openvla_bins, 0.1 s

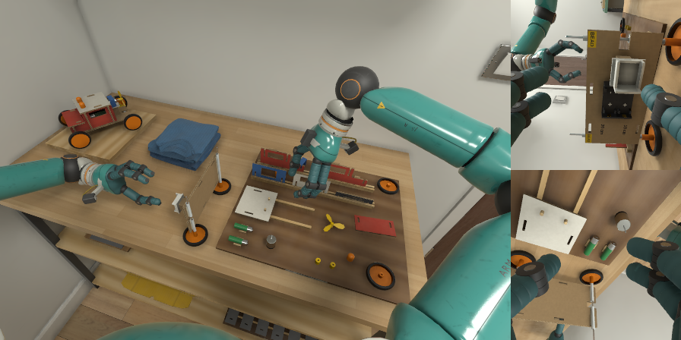R 97 27 608, -35 73 58, 21 67 -71, 53, tips 0 -38 145, 12 32 146, -12 33 147. L -256 47 654, 96 22 -19, -2 71 71, 74, tips 0 46 145, 12 -45 146, -12 -45 146. Base. Camera 621, 3 -71 -71

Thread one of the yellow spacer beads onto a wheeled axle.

133 146 129 125 127 124 63 128 130 128 128 125 128 128 125 128 123 118 115 128 128 128 158 128 128 128 128 128 128 128 128 128 128 128 128
